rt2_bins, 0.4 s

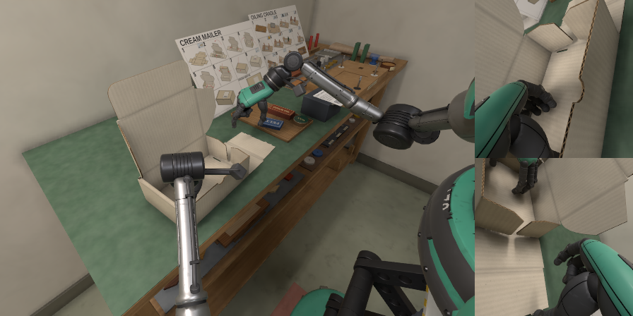R 574 -228 79, 17 -3 -98, 60 80 9, 49, tips 15 3 124, 15 90 125, 6 44 75, -10 40 66, -21 39 60. L 548 51 17, 12 9 -99, -69 72 -2, 70, tips 13 -2 124, 20 -86 125, 4 -88 125, -12 -89 121, -28 -91 108. Base. Camera 213 290 477, 47 -60 -65, -79 -61 -1

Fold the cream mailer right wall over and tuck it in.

0 128 115 112 128 125 117 153 128 132 128 128 123 125 128 128 127 128 128 127 128 128 128 128 128 128 128 128 128 78 128 128 128 128 128 128 128 128 128 128 128 128 128 128 128 128 128 128
